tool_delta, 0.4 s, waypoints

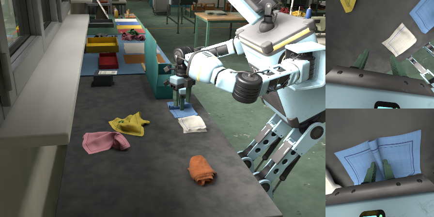R 111 696 1643, -1 100 0, -18 0 98, 22. L 94 550 1361, 0 100 0, 77 0 64, 60. Base. Camera 710, 1 40 92, 100 -2 0

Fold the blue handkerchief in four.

R500500504499499500493 L501499500 B500500500
